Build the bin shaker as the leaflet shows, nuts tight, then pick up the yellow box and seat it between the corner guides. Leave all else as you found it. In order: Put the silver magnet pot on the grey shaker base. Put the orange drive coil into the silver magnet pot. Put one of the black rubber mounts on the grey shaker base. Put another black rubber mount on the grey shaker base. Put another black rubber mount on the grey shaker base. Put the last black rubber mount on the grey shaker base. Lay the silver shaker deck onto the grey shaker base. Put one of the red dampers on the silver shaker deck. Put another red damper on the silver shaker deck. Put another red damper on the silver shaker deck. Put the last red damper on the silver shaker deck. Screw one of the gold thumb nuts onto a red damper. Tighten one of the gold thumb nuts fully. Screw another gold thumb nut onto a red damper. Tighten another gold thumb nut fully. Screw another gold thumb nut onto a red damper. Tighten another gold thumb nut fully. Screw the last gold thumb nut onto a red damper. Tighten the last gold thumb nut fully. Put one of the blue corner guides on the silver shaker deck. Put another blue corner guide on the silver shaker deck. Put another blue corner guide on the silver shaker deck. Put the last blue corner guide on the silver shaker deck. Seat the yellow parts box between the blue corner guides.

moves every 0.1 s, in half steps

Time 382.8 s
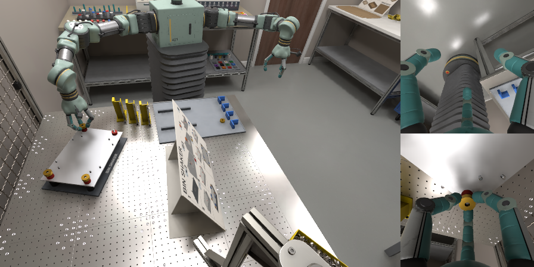C544 R377667433501600500400501498021t500481646i517508646m486511646e367595501 L614644540501600500520500402093t500555646i547473647m453473647e611601609

R500496502498636500500t500519490i473488483m522484485
R500496502498636500500t500521489i470487481m525482482
R500496502500636500500t500524487i468485478m527481479
R500496502500636498500
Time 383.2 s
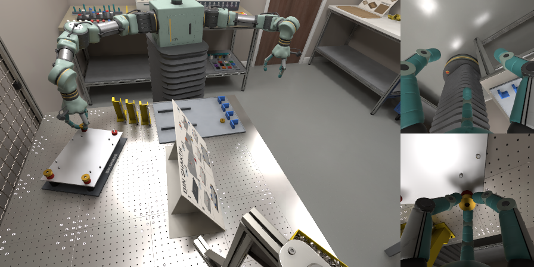C544 R377667432500600499421501561021t500481646i516508646m485510646e366595502 L614644540501600500520500402093t500555646i547473647m453473647e611601609

R500496502500636500500i469485478m528481479
R500496502500636500500t500523487
R500496502500636500500
R500496502500636500500
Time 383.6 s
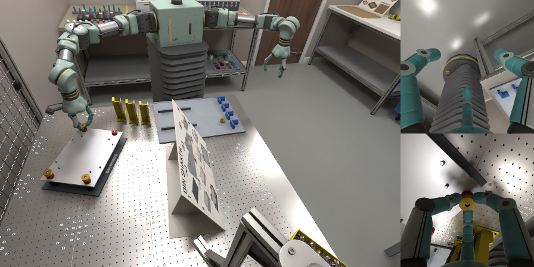C544 R377667432500600499487501599020t500482646i516508646m485510646e366596502 L614644540501600500520500402093t500555646i547473647m453473647e611601609

R501496504500634500500e507500495
R501496504500634500500
R500496502500634500500i468486478m527480479
R501496504500636500500
